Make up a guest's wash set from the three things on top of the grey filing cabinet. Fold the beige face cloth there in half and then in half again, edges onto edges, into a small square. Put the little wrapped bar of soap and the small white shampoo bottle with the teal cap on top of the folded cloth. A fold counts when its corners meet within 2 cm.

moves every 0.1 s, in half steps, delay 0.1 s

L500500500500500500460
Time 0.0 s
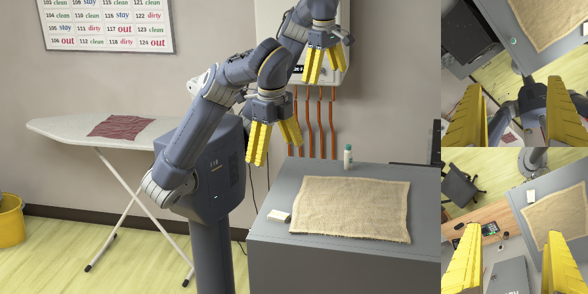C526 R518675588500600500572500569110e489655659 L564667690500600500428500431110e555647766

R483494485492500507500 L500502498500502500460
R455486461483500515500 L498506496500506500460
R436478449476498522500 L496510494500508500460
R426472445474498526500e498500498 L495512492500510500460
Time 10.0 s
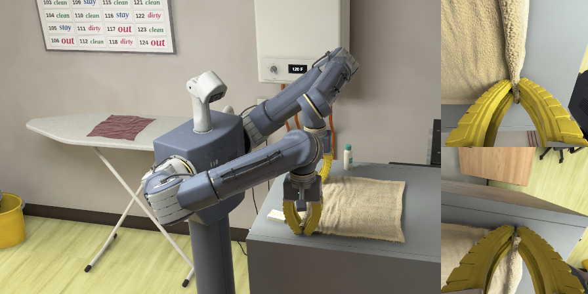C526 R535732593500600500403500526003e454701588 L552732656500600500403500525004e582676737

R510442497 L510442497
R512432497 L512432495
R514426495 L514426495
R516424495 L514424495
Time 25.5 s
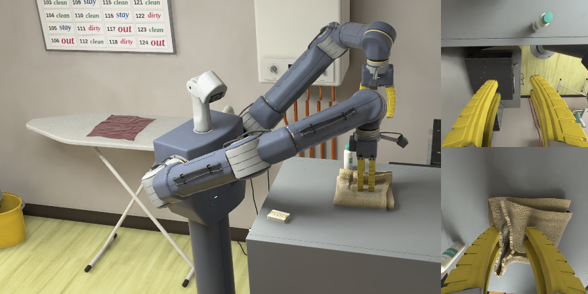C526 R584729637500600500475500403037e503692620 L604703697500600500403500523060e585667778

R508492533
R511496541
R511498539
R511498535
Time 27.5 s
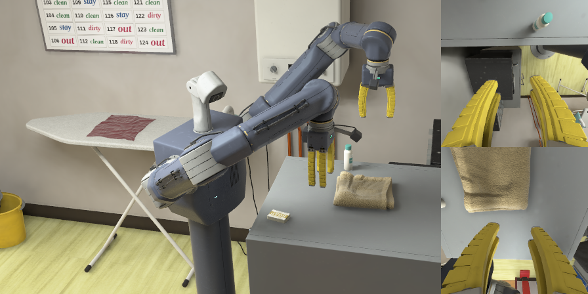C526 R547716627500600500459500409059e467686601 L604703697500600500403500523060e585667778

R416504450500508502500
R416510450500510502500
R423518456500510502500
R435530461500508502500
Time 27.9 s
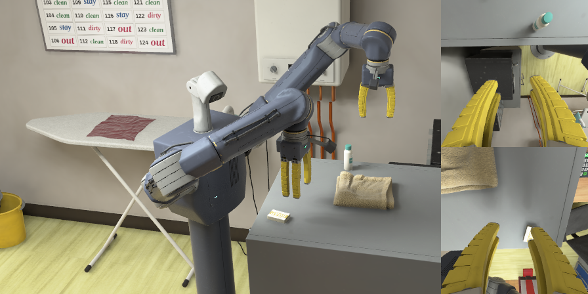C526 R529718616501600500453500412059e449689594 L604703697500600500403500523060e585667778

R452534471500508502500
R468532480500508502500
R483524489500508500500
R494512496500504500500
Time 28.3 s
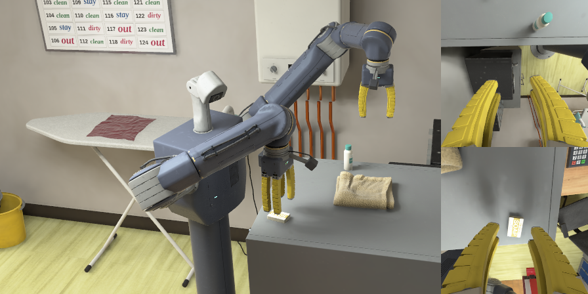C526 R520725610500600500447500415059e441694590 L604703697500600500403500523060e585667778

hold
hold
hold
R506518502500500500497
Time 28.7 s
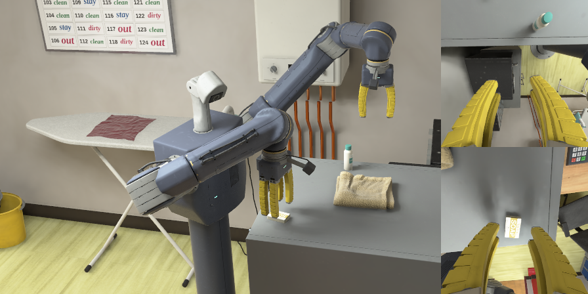C526 R520726610500600500447500415059e441695590 L604703697500600500403500523060e585667778

R508536503500502500500e513528487
R506540502
R502530500
R500516500
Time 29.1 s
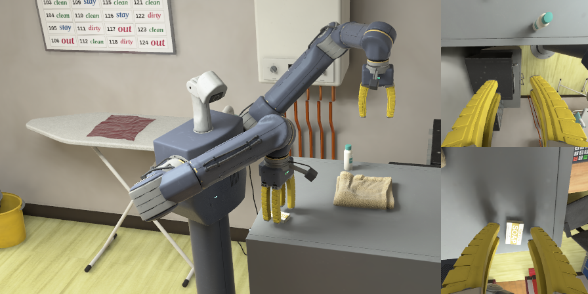C526 R521732610500600500446500416058e442700587 L604703697500600500403500523060e585667778

hold
hold
R500500500500500500467
hold
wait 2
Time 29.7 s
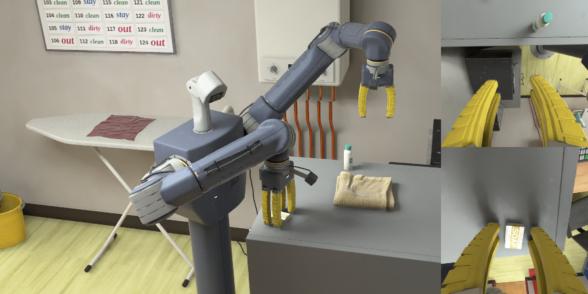C526 R521733610500600500446500416058e442700587 L604703697500600500403500523060e585667778

hold
hold
hold
hold
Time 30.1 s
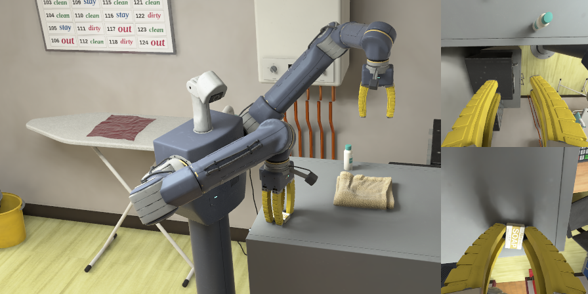C526 R521733610500600500446500416034e442700587 L604703697500600500403500523060e585667778

hold
hold
R500488500500500500490
R500472500
R500452502
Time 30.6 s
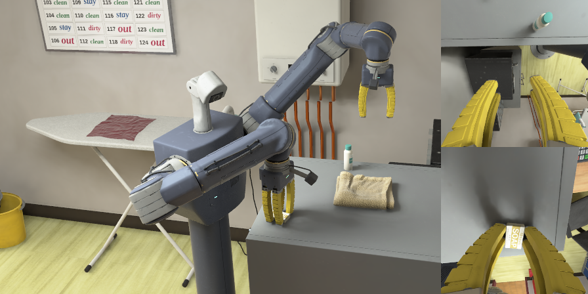C526 R521732610500600500446500416033e442699588 L604703697500600500403500523060e585667778

R500440502
R500444500
R500456500
R500478500
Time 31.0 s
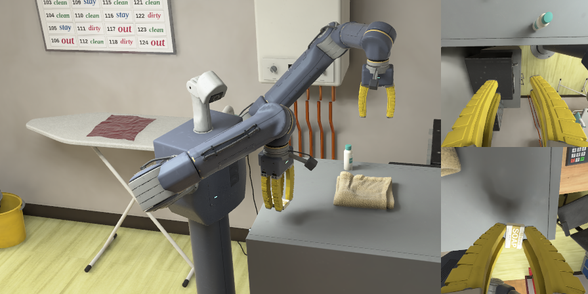C526 R521719611500600500446500416033e442691592 L604703697500600500403500523060e585667778

hold
hold
hold
hold
R519500507500494500500
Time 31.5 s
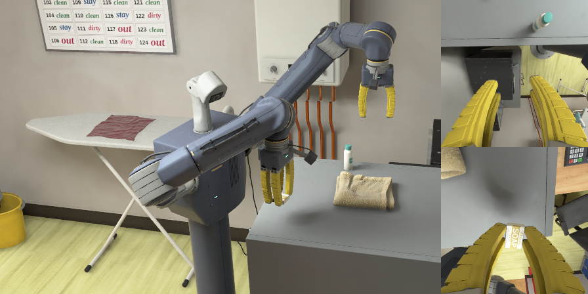C526 R521719611500600500446500416033e442690592 L604703697500600500403500523060e585667778

R541500515500490500500
R564500525500488500500
R578500530500488500500
R589500536500488500500
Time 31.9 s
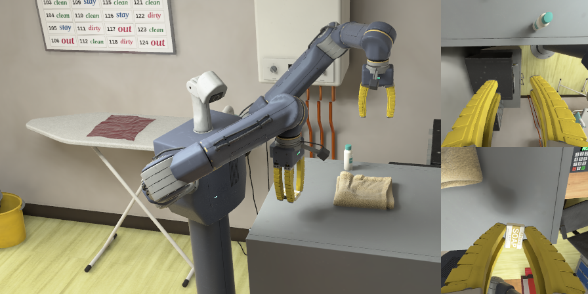C526 R533718616500600500453500412033e455688595 L604703697500600500403500523060e585667778

R595502537500488500500
R597502539498488498500
R597502539500488498500
R597500539500488498500
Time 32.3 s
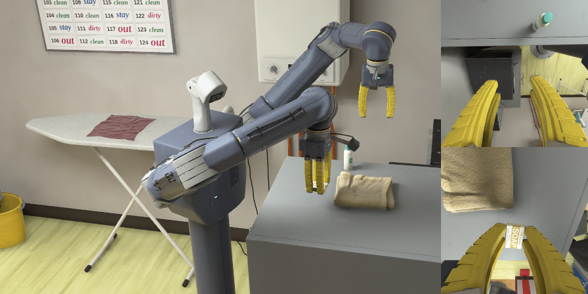C526 R554719624499600500461500408033e475686604 L604703697500600500403500523060e585667778

R599500539500488498500
R599502539498488498500
R597504537498488498500
R593514535500488498500
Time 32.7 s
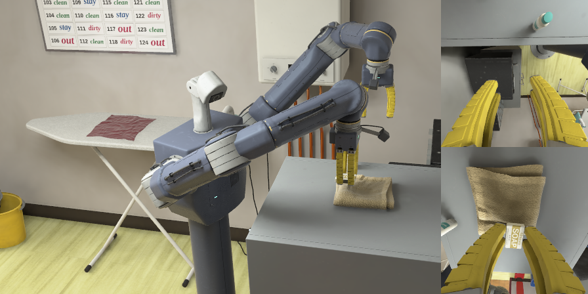C526 R577719633499600500471500404033e494685617 L604703697500600500403500523060e585667778

R589526534500488498500
R570534527
R547536519500496498500
R527530510
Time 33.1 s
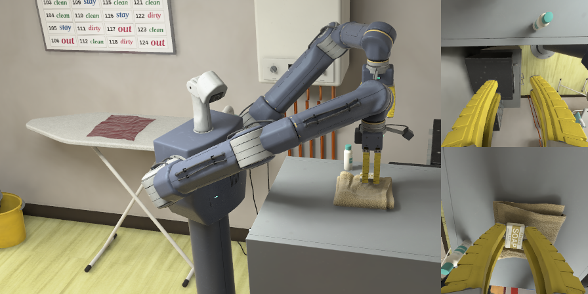C526 R590726639499600500476500403033e508690627 L604703697500600500403500523060e585667778

R514522503500500498515
R506510502
hold
hold
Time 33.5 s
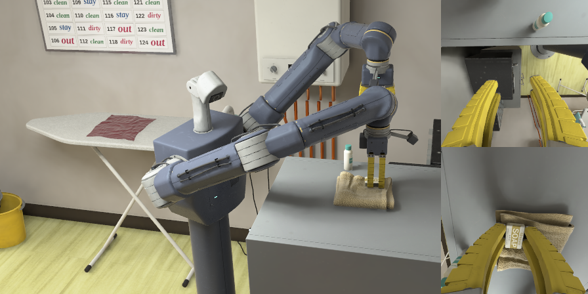C526 R592728639500600500476500403040e509692627 L604703697500600500403500523060e585667778

hold
R500500500500500500497
hold
hold
hold
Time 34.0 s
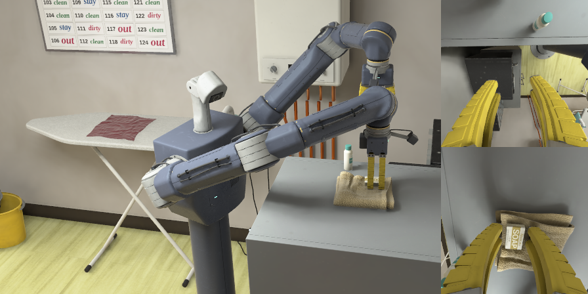C526 R592729639500600500476500403046e509692627 L604703697500600500403500523060e585667778

hold
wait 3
R500488500 L507502520
R500474500 L515502539
R500458502 L520502561
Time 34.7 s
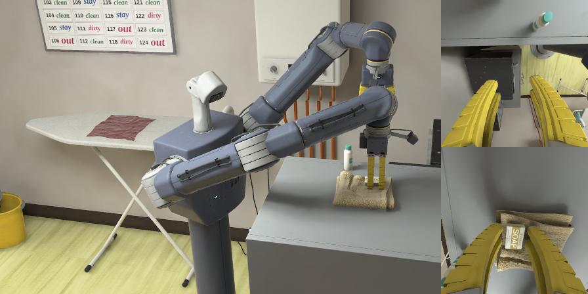C526 R592727639500600500476500403046e509690629 L605703700500600501403500523060e586668782

R498450504500500500509 L523504568
R495444514 L520506561
R488442531 L515504545
R478442550e492466529 L508502523
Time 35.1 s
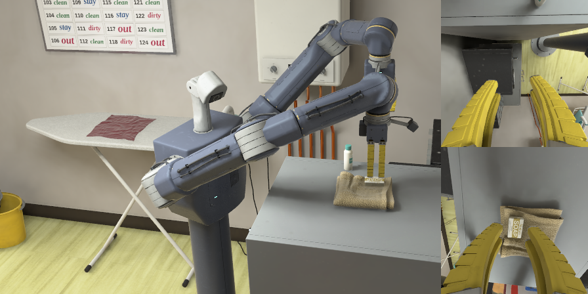C526 R591716642500600500476500403047e509684636 L610704713500600500403500523060e587670793

R469444566e486466523
R464462583
R462482589
R464498583
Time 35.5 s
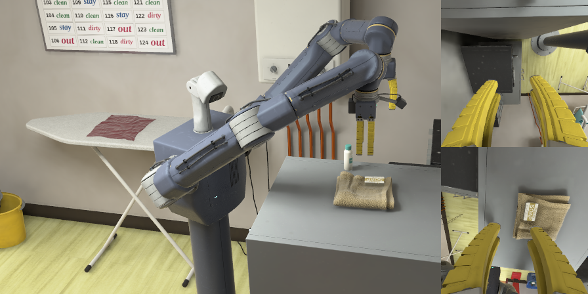C526 R584706657501600500476500403056e505678638 L610704715500600500403500523060e587670794

R467508573
R476514554
R485516537
R493512519
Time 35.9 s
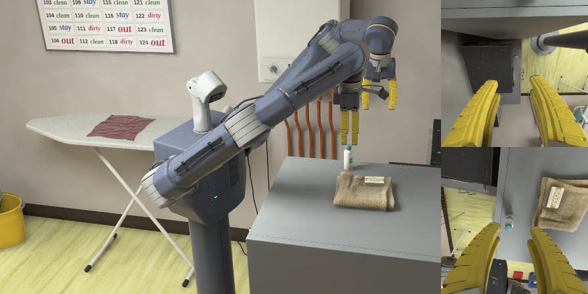C526 R578708671501600499476500403056e504678637 L610704715500600500403500523060e587670794

hold
hold
R500500500
R500504500
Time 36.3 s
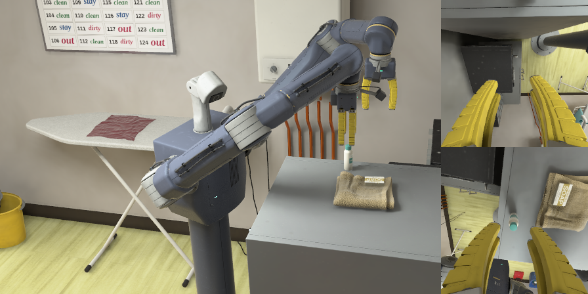C526 R577709672500600500476500403056e504678636 L610704715500600500403500523060e587670794

R500520502
R502540502
R504556502
R502560502e516544471
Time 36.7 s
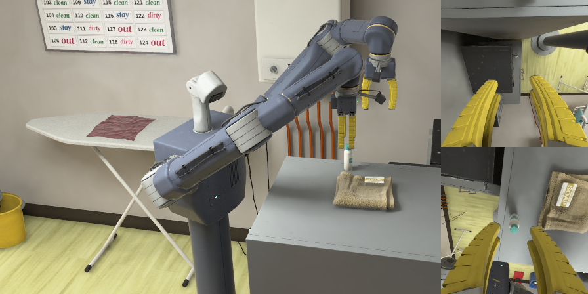C526 R578715673500600500476500403056e506683632 L610704715500600500403500523060e587670794

R502550502
R502534502
R500518502
hold
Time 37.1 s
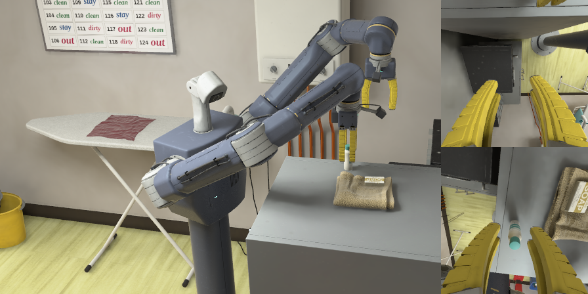C526 R578724673500600500476500403056e508689629 L610704715500600500403500523060e587670794

hold
R500498500500500500460
R500500500500500500460
R500500500500500500460
hold
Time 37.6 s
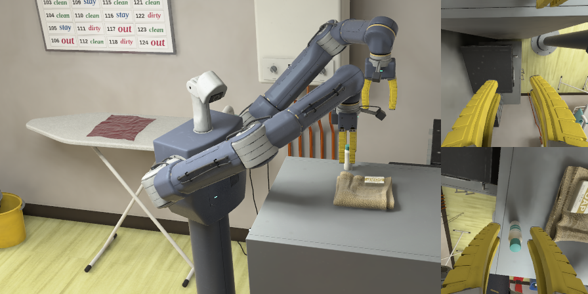C526 R578724673500600500476500403053e508689628 L610704715500600500403500523060e587670794

R500500500500500500460
R500500500500500500470
hold
hold
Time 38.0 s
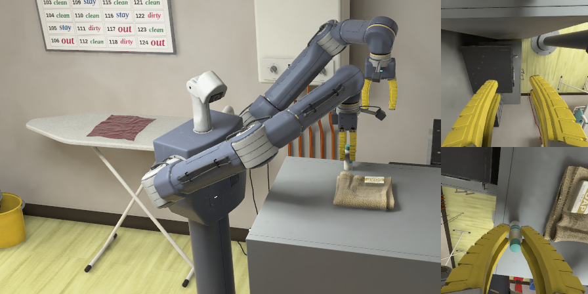C526 R578724673500600500476500403018e508689628 L610704715500600500403500523060e587670794

hold
hold
hold
hold
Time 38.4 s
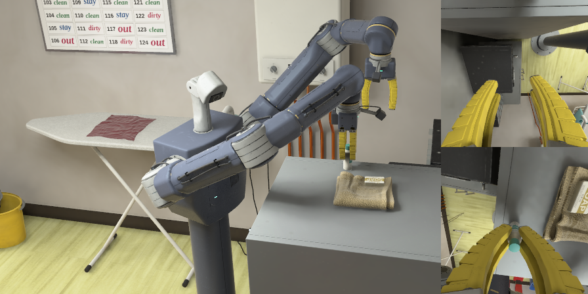C526 R578724673500600500476500403010e508689628 L610704715500600500403500523060e587670794

R500488500
R500474500
R500454500
R500446500
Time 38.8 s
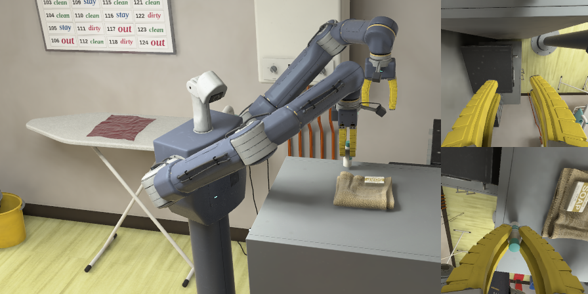C526 R578719673500600500476500403010e507685631 L610704715500600500403500523060e587670794

R500448500
R500460500
R500478500
hold
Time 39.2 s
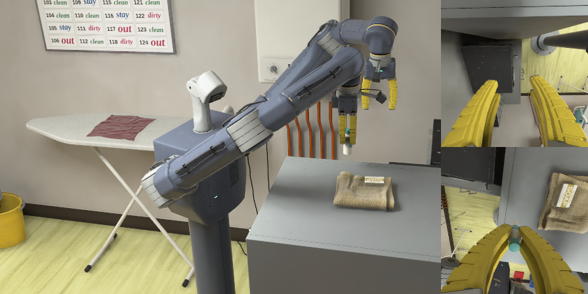C526 R578710673500600500476500403010e505679636 L610704715500600500403500523060e587670794

hold
hold
hold
R502484494
R503470484
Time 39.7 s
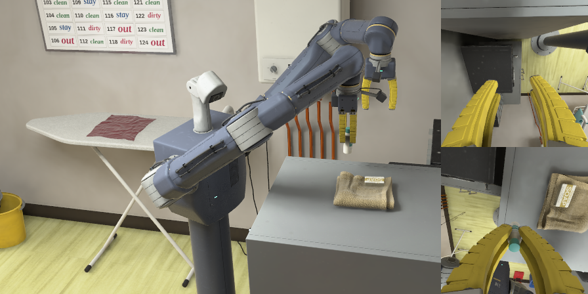C526 R578709672500600500476500403010e505678637 L610704715500600500403500523060e587670794

R505468462
R509474437
R512486419
R514494411
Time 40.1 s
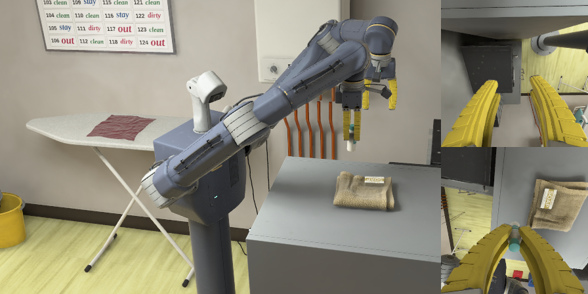C526 R581704658500600501476501403010e503676638 L610704715500600500403500523060e587670794

R513498409498500500500
R513500409
R514506411
R512516413
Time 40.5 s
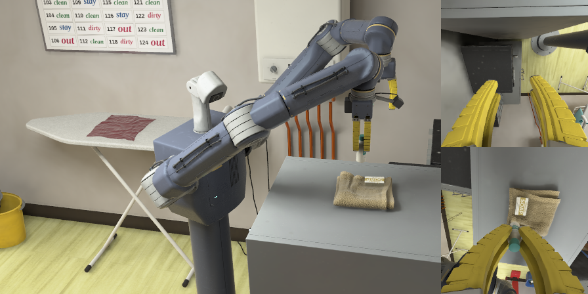C526 R583704641500600500476500403010e503677636 L610704715500600500403500523060e587670794

R511538427
R510556443
R505560466
R501552486
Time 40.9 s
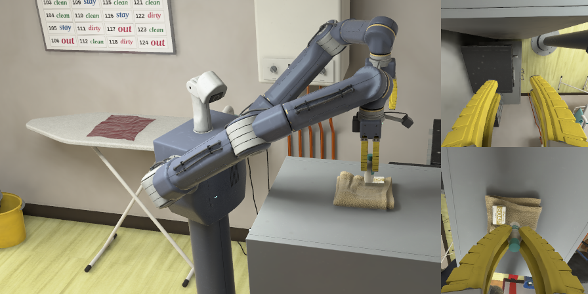C526 R585714628500600500476500403010e504684629 L610704715500600500403500523060e587670794

R500536496
R500522500500500500540
R500510500500500500540
R500504500500500500540
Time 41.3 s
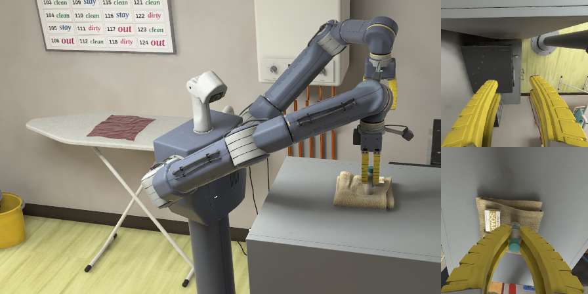C526 R585720628500600500476500403010e503686625 L610704715500600500403500523060e587670794

R500500500500500500540
R500500502500500500538
R500500502
hold
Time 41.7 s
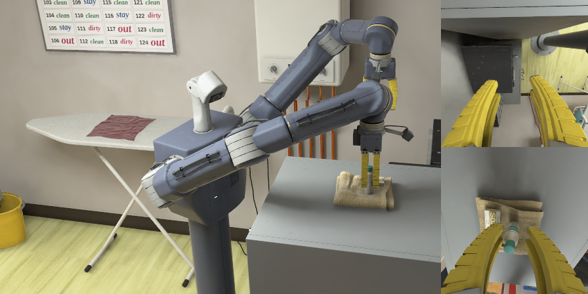C526 R585720628500600499476499403051e503686625 L610704715500600500403500523060e587670794

hold
hold
hold
hold
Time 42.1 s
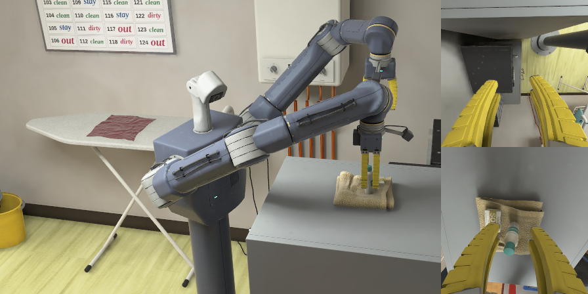C526 R585720628500600499476500403058e503686625 L610704715500600500403500523060e587670794

hold
hold
hold
hold
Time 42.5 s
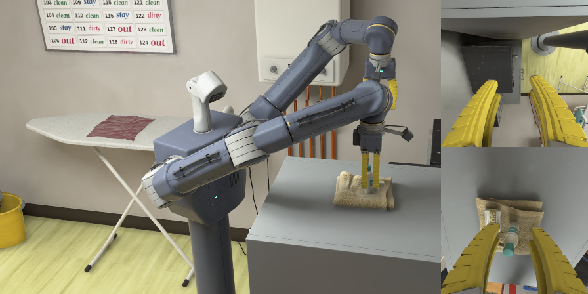C526 R585720628500600500476500403058e503686625 L610704715500600500403500523060e587670794

hold
hold
R500488500
R500474500
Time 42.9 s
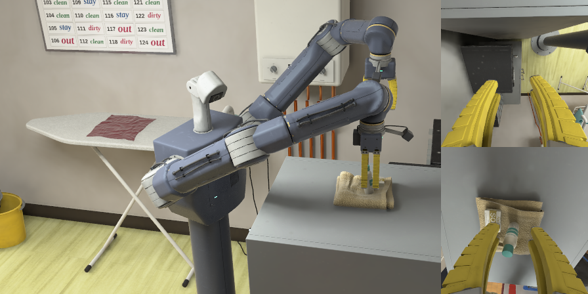C526 R585719628500600500476500403058e503686625 L610704715500600500403500523060e587670794

R500458500
R500448500
R500444500
R498446502
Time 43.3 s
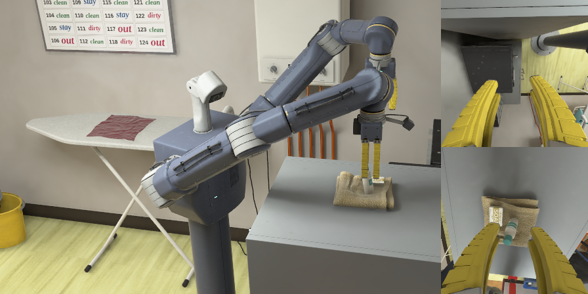C526 R585709628500600500476500403058e505681633 L610704715500600500403500523060e587670794

R480448505
R456450505500500500500
R428458497e431468459
R409468491
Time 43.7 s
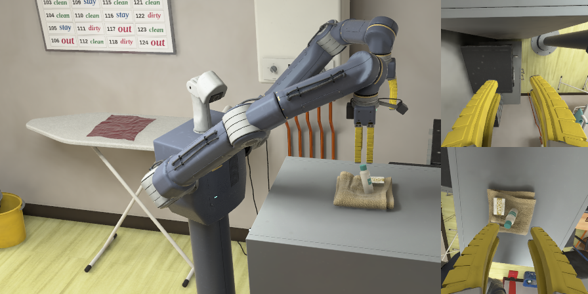C526 R576698629500600500476500403058e498674633 L610704715500600500403500523060e587670794

R401474485
R399478485
R409480487
R423484486
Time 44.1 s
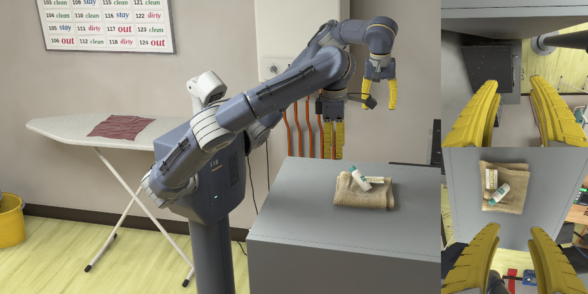C526 R556693625501600499476499403058e477670620 L610704715500600500403500523060e587670794

R443488490
R460492495
R480498497
R494500498
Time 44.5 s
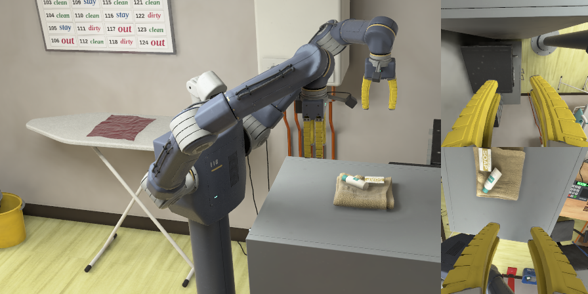C526 R546691624501600500476500403058e468669617 L610704715500600500403500523060e587670794

hold
hold
R515508507491514487484
R531518514480528473500
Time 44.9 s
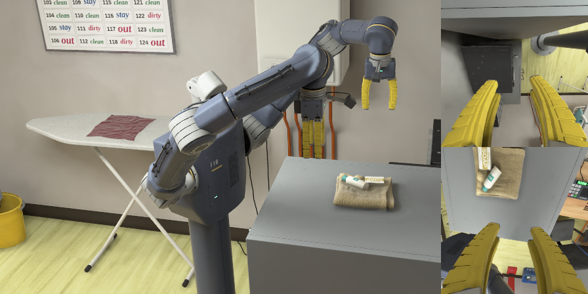C526 R548692624504600497472498404058e468669616 L610704715500600500403500523060e587670794

R544528521477532466500
R554532528477532464500
R563538534479534463500e535538481
R567542537479534465500e546534493
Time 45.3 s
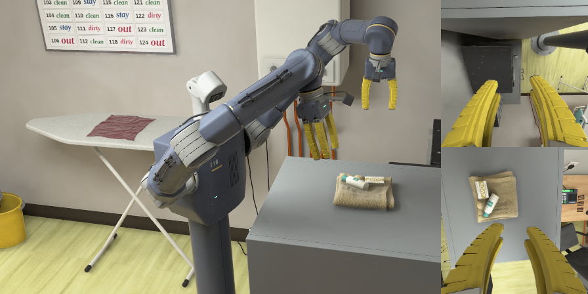C526 R559699630526594477448493415043e471677610 L610704715500600500403500523060e587670794

R567546535477534466500e550526502
R563548534477534466500
R552546528477532466500
R540544521480530467500
